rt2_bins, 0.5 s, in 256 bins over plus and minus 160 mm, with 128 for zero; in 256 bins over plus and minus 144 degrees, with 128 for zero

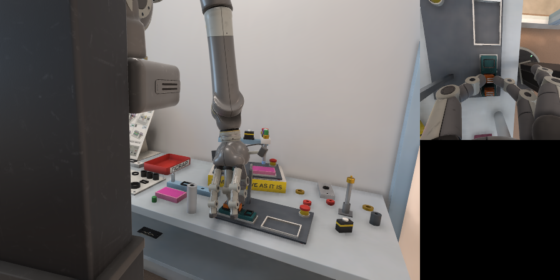R 323 -215 55, -15 -19 -97, -96 28 10, 14, tips 0 -20 174, 30 94 176, 0 16 176, -30 95 176. Base. Camera -380 -292 385, 95 22 -21, 24 -97 4

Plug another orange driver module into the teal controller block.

0 126 126 128 128 128 128 255 128 128 128 128 128 128 128 128 128 128 128 128 128 128 128
